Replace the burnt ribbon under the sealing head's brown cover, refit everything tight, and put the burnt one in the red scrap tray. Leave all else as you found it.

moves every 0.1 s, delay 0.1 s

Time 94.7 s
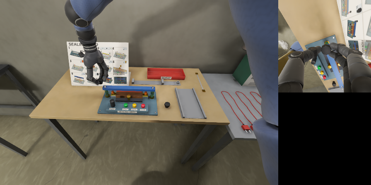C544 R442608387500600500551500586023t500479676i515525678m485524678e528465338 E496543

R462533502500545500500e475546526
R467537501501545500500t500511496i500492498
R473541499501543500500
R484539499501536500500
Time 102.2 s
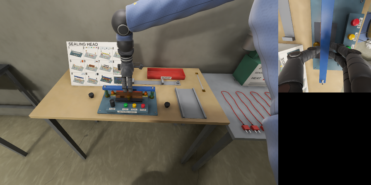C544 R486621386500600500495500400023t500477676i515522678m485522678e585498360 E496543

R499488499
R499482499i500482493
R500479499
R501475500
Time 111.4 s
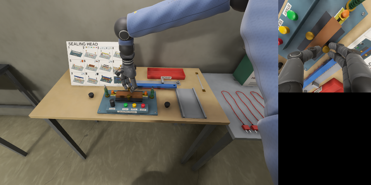C544 R487629393500600500440500580021t500478676i515521678m485521678e585506364 E496543

R500499499500470500500t500504500i500496500m500501500e497493498
R499499500500459500500t500504500i500496500
R499498500500453500500t500501500i500499500e494487496
R500499501500450500500t500509497i500494498m500493498
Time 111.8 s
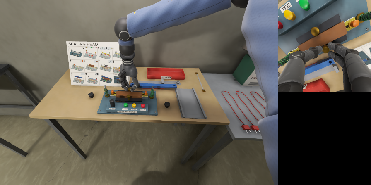C544 R487629393500600500413500549016t500481677i515517678m485522678e583503363 E496543

R500499501501450500500t500518492i500488495m500486495e493486495
R498499501500450501500t500523489i500484493m500483493
R497498501500450500500e491485494
R497498501500450500500t500522490i500487495m500483494
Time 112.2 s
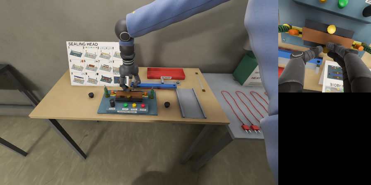C544 R487629394500600500402500479011t500483676i515513676m485519677e580496361 E496543

R496498500501449500500t500522489e488484494
R496499500500449501500e489485494
R495498499500448501500e487485494
R495499499500447501500e487486494
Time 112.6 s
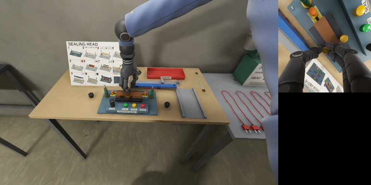C544 R487629395500600500441500419010t500483676i515512676m485519677e575489358 E496543

R495499498500446500500e485486494
R495499497500447500500e484486493
R495499496500447501500e485486492
R495499495500447501500e484486492
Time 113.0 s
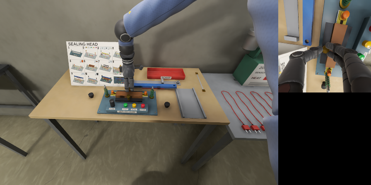C544 R487629395501600500514500401010t500483676i515512676m485519677e569482354 E496543

R495499495500447500500e483486492
R496499494500447500500e482487492
R496499493500447500500e483487491
R497499493499447501500e483487491
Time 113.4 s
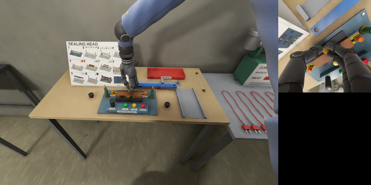C544 R486629395500600501579500438010t500483676i515512676m485519677e563475349 E496543

R498499492499447500500
R499500492499447500500
R499500492499447500500e481489491
R500500492499447500500e480489490
